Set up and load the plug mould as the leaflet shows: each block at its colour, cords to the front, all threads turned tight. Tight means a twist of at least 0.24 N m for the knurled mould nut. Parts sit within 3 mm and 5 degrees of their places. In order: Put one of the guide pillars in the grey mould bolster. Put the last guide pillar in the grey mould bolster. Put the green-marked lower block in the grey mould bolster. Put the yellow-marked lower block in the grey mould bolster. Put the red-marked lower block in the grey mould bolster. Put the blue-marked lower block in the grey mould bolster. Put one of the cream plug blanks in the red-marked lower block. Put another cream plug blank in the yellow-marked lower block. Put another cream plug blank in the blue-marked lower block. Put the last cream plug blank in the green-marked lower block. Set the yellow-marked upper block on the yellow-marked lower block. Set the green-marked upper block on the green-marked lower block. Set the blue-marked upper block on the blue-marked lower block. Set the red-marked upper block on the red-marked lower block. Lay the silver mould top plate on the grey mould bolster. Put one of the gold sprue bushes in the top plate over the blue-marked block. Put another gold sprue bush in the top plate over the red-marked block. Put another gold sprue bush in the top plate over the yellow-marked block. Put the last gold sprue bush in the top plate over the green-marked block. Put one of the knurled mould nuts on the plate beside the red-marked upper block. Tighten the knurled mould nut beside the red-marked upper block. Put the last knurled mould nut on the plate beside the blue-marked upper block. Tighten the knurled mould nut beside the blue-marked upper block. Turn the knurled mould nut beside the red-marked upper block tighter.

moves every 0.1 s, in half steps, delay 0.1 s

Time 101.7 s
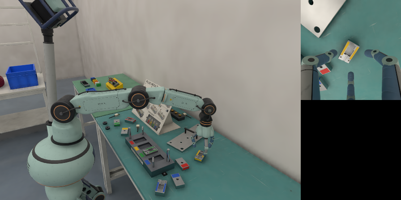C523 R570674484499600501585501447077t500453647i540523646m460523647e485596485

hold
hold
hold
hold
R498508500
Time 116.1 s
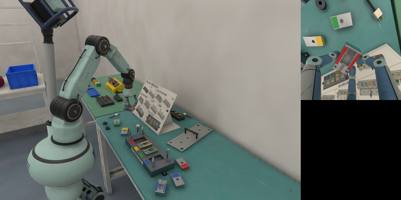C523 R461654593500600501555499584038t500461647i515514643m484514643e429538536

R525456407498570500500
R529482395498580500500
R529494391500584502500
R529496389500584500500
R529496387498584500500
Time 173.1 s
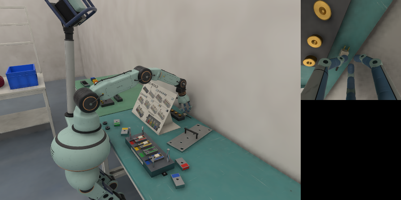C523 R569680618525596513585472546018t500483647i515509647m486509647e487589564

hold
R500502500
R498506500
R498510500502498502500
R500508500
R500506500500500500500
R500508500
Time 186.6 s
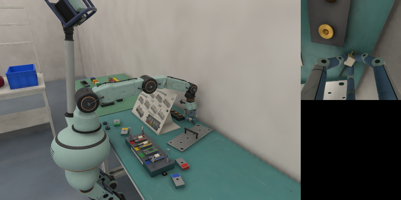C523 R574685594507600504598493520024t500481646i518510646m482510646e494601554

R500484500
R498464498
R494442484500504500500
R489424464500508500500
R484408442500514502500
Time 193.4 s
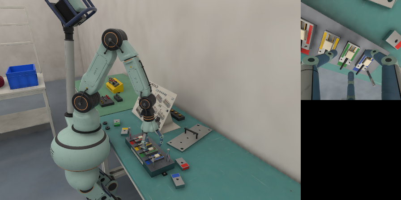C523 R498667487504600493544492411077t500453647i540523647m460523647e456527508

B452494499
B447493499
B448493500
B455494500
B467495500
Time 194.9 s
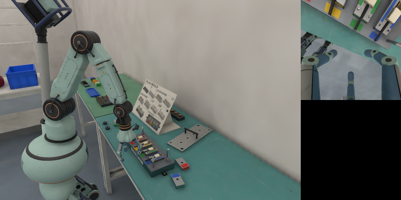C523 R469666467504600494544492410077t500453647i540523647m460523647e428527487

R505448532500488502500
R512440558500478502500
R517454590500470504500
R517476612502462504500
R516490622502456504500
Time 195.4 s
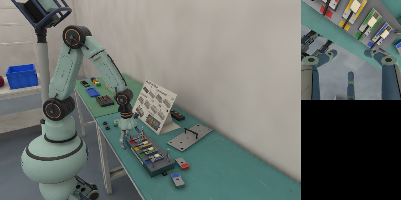C523 R471654479504600494557493418077t500453647i540523647m460523647e417522494

R508498626502454504500
R494502626504454504500
R484502625504454504500
R474502625504454504500
R464502621504454504500
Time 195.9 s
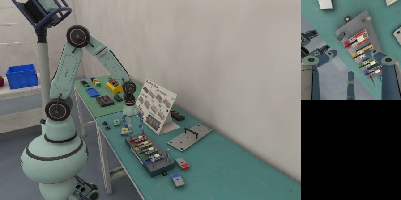C523 R471652513503600496586495449077t500453647i540523647m460523647e416522504

R458502619504454504500
R454508617504456504500
R455528609506458504500
R461552593506464504500
R474578565504476504500
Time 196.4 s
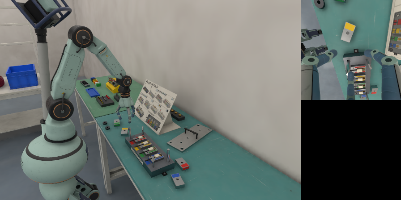C523 R460655545501600498599499489077t500453647i540523647m460523647e415524514

R485592536502486502500
R494576514
R498550504
R498524498
R500508498502500500500
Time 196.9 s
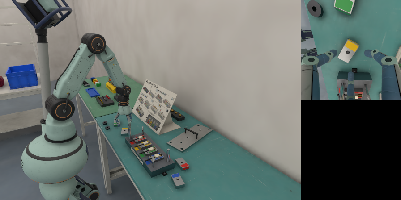C523 R456674555500600499600500501077t500453647i540523647m460523647e426534527

hold
R500500500
hold
hold
R500508502
R498520502
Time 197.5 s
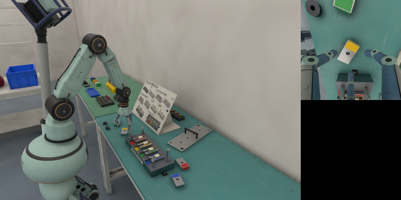C523 R456675554500600500600500501077t500453647i540523647m460523647e427535527

R498536502
R498544502
R500538502
R500524500
R498512498
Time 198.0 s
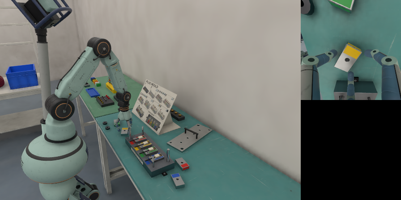C523 R455684555500600500600500501077t500453647i540523647m460523647e432540532

hold
R500500500
Rt500506500i495497500m505497500
Rt500512500i490494500m511494500
Rt500512500i489494500
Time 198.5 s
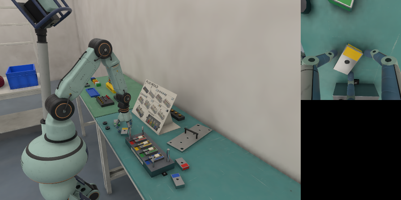C523 R455685555500600500600500501072t500456647i538522647m462522647e433541533

Rt500512500i489493500m511494500
Rt500500499i489493500m500500499
Rt500506498i495496498m505496498
Rt500515495i486489493m515489493
Rt500525492i479485488m525483488
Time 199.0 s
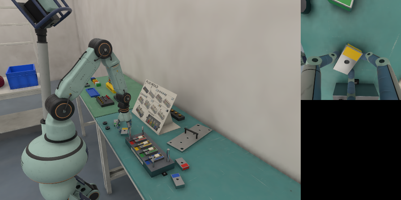C523 R455685555500600500600500501054t500462647i527518647m471519646e433541533

Rt500527490i478483487m525482487
Rt500529489i483482490m517482491
Rt500528490i491482493m508482494
Ri495481495m504481496
Rm503480495
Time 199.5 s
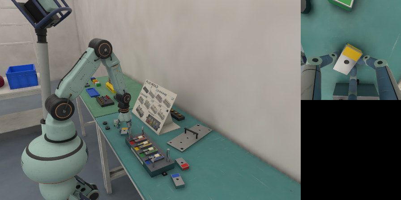C523 R455685555500600500600500501038t500463647i515516642m486516642e433541533

R500498500i496480494
R500486500m503479495
R500466500t500528490i486485490m513485490
R498432500
R500404498500498500500
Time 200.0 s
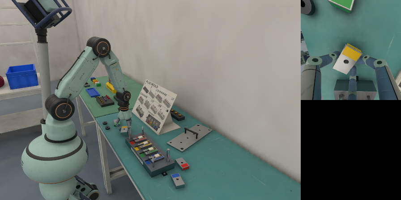C523 R455680555500600500600500501037t500462647i514516643m486516643e431539531

R504388494500492500500i491484493m510485493
R510388484500482500500
R523406467500460500500i494484494m507484494
R534438449498438500500
R542466437498426500500
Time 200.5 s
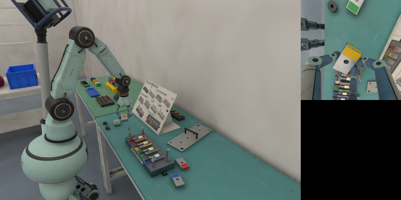C523 R459654549501600501597499524034t500462647i510516641m490516641e415524516

R544486435498420500500i495483494m506483494
R544496433498418500500
R544498433498418500500
R544498431498418500500
R546498431498416500500i495482494m505482494
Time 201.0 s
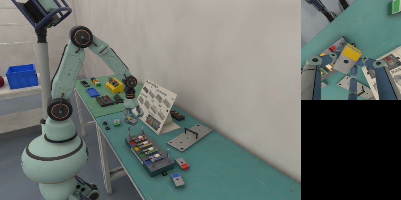C523 R471651531500600501554499584034t500462647i510516641m490515642e416523509

R546498431498416500500
R546502431498416498500
R546512433498420498500
R542526435496422498500i496482494m504482494
R534548449498438498500
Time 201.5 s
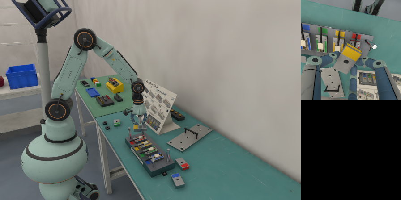C523 R483653513500600501479499598034t500462647i511515642m490515642e423526504

R523568465498458500500
R514560484498478500500
R504540494498492498500i497481494m503482494
R500518498
R498504500
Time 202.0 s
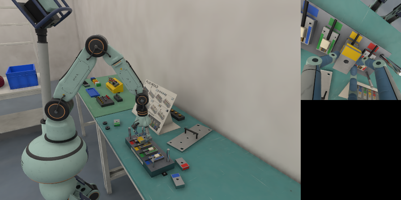C523 R487667506500600500452500588034t500462647i511515642m489515642e437534503

Ri491486492m509486492
hold
hold
R500500498498500496500
R498502496498500492500
R498504496498500490500
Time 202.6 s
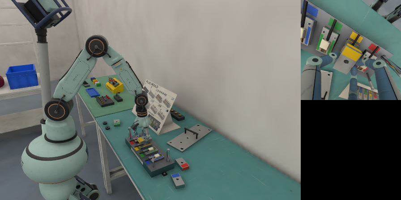C523 R487668506502600499453502588034t500462647i510516641m490516641e437534503

R498504498
R500506500
R500506500
R500506500
R498506500
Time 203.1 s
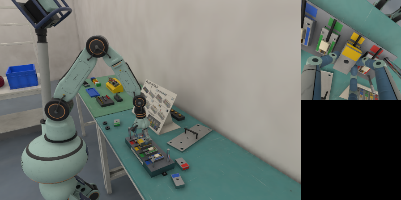C523 R487670505506600499453504588034t500462647i510516641m490516641e437534503

R498506500
R500506500
R500504500
hold
hold
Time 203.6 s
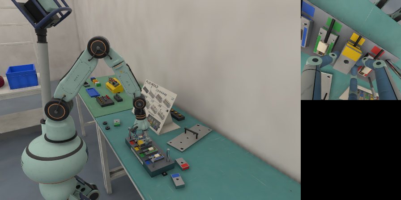C523 R487672505506600498453504588034t500462647i510516641m490516641e438535503

R500502502t500515496i495493497m505493497
Rt500499500i499500500m501500500
Rt500498500i502501500m498501500
Rt500496500i504502501m496502501
R500502500t500491500i518507503m482507503
Rt500489499i525507504m475507504
Rt500494499i522504504m478504504
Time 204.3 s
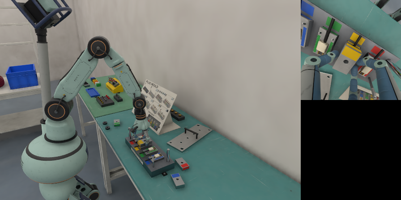C523 R487672506506600498453504588044t500457647i514518642m486518642e439535503

Rt500502500m486501503
Rt500506500i506500501m493500501
Ri503500501
Rt500503500m498500500
hold
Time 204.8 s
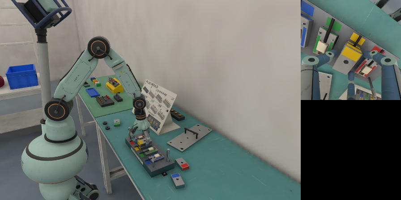C523 R487672506506600499453504588071t500456647i537522647m463522646e439535503

Ri501500500
R500490500t500497500i503501500m497501500
R500474500
R500448500
R498422502
R487416518500492502500
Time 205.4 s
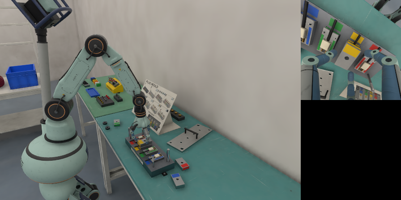C523 R487666506506600499453504588076t500453647i540523647m460523646e434532503

R467432547498478502500i501500500
R448456578498466502500
R435480598498456504500
R427494608500452504500
R427500608500452504500
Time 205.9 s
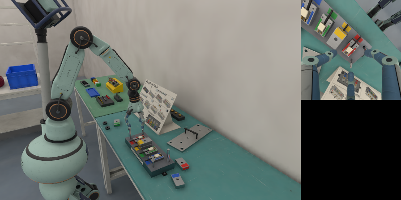C523 R477651521505600498433505574077t500453647i540523647m460523646e418523506

R425500610500450504500
R425500612500450504500
R425502612500450506500
R425502612502450506500
R425502612502450504500
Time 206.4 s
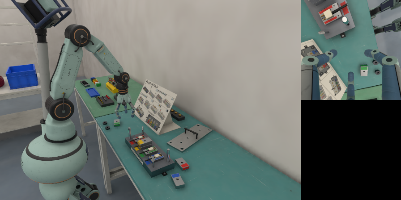C523 R456650551503600498407503536077t500453647i541523647m460523646e411522514

R425502610502450504500
R427518606502452506500
R435542596502458504500
R448572576502466504500
R469598547502480502500
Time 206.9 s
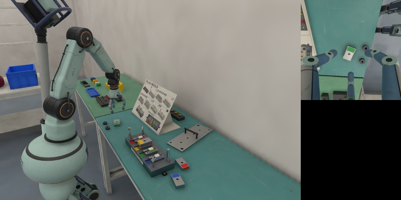C523 R436654580501600499400501492077t500453647i541523647m460523646e410527528

R487596522504492502500
R496570506
R500540500502500500500
hold
R500504500
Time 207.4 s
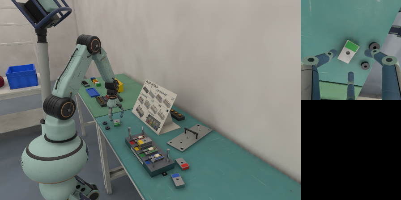C523 R432674586500600500402500482077t500453647i541523647m460523646e415538543

hold
hold
hold
R500508500
R500520500
R500536500
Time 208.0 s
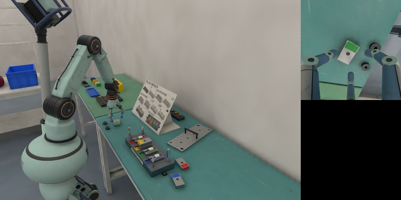C523 R432675586500600500402500482077t500453647i541523647m460523646e415538544

R500546500
R500540500
R500526500
R500512500
hold
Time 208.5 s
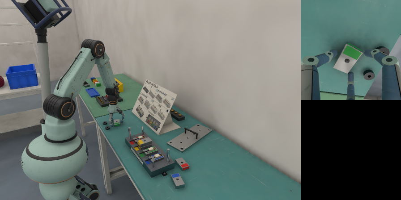C523 R432685586500600500402500482077t500453647i541523647m460523646e418544549

hold
Rt500506500i495497500m505497500
Rt500512500i490494500m510494500
Rt500512500i490494500m510494500
Rt500512500i490494500m510494500
Rt500499500i493496500m510494500
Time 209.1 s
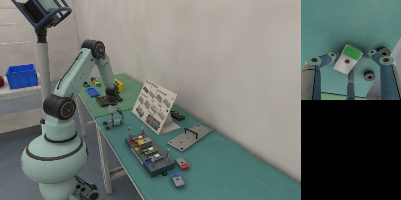C523 R432685586500600500402500482061t500461647i533519647m467519646e419545550

Rt500499499i501500500m510493500
Rt500508498i495496498m504496498
Rt500520495i485490494m510492495
Rt500528491i475484488m519486489
Rt500529490i476482488m521483488
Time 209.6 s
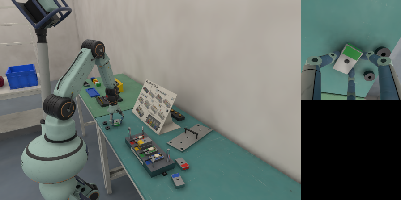C523 R432685586500600500402500482051t500462647i527518646m475517646e419545550

Rt500530489i483481490m518482489
Rt500528490i492481493m510482492
Ri495480494m507481493
hold
Ri496479494m506480493
R500498500t500529489m505480494
R500486500i497479494m504480494
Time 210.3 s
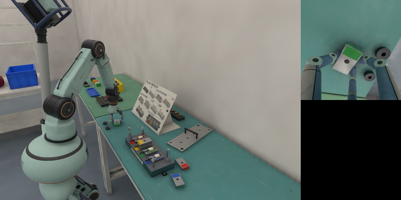C523 R432685586500600500402500482038t500462647i515516643m484516643e418545550

R500466500
R502432500i486485491m514485491
R502400496
R506386490500502500500
R515388478500508500500
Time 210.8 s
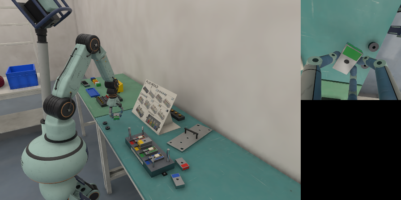C523 R432669586500600500402500482036t500462647i512516642m488516642e414536542

R535410451500518500500i491484492m508484492
R550438424498528500500
R561466408498534500500
R567486402500538500500t500529490i493483493m507484493
R569496398500540500500
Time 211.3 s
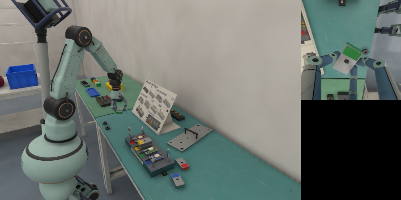C523 R444651568499600501400499506035t500462647i511516642m489516642e410524522

R569498398498540500500
R569500396498538498500
R571498396498538498500
R569498398498538498500i494482493m506483493
R571498396498540498500
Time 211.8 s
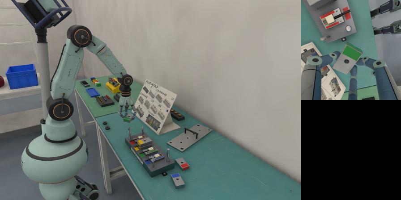C523 R463651540499600501409498542035t500462647i511516642m489516642e414523511

R569498398498540498500
R569498398496540498500
R571498398496540498500
R569500396498538500500t500529489i494482493m505482493
R569512396498538500500
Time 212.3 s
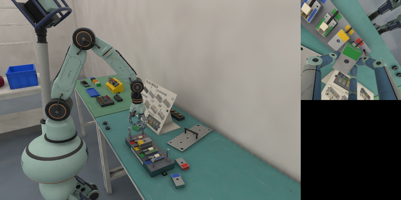C523 R482651512499600501431499572035t500462647i511516642m489515642e422525504

R565526404498536498500
R552550424498530498500t500530489i495481493m505482494
R534568449498520498500
R519560473498510498500
R508542490
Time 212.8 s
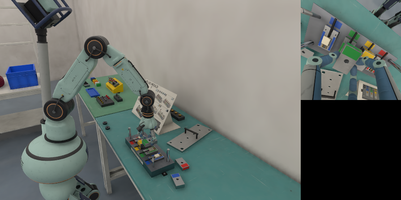C523 R496664492499600501452498588035t500462647i511515642m489515642e438534496

R502520498
Ri496481494m504482494
hold
hold
hold
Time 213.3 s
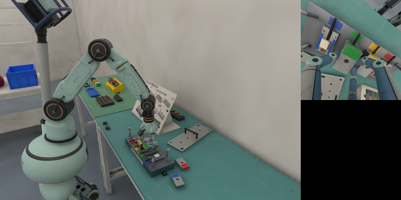C523 R496668491500600501452499588035t500462647i511515642m489515642e442537495

R498498500496500498500
R496500498490500494500i497481494m503482495
R496502500492500494500
R498506500
R500506498498500500500
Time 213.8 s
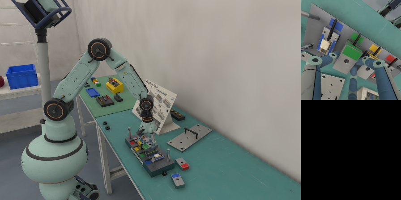C523 R496669491503600496452505588035t500462647i511515642m488515642e441537497

R500506500
R500506502i498480494m502481494
R500506500
R500504500
R500504500
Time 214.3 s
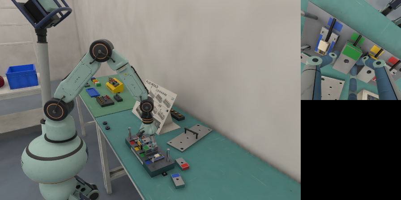C523 R496672491502600496452505588035t500462647i511515642m488515642e443538497

R500504500
hold
Ri499480494m501481495
hold
hold
R500498500
hold
hold
Ri500480495m500481495
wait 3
Rt500531488i501480495m499481495
R500500500t500522493i498489497m502490497
Rt500507499i500496500m500496500
Rt500499500i501501500m499501500
Rt500497500i503501500m497501500
Rt500495500i507503501m493503501
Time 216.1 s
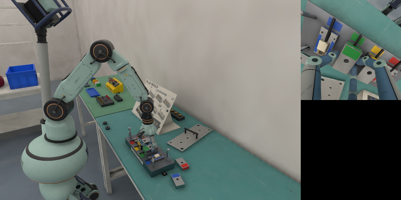C523 R496672491502600496452505588038t500459648i512516642m488516642e444539497

Rt500489499i523509503m477509503
Rt500492499i527508504m474508504
Rt500499499i519504503m482507503
Rt500505500i511502502m488502502
Rt500506500i502499501m496499501
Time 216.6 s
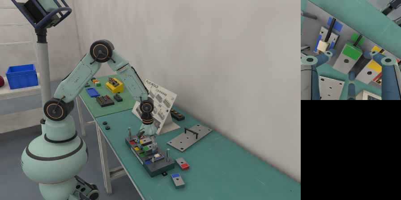C523 R496672491502600495452505588075t500451647i537523646m464524646e444539497

Rm499498500
Ri499499500
Rm501499500
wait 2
R500486500
R500466500t500497500i502501500m498501500
R500442500
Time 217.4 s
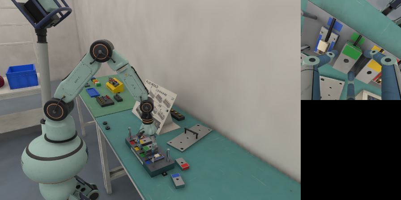C523 R496671491502600495452505588072t500456647i538522647m462522646e443538497

R502428496500504500500
R513434480502520500500
R529450461502540500500
R544470441502562500500
R556486424504578498500i501500500
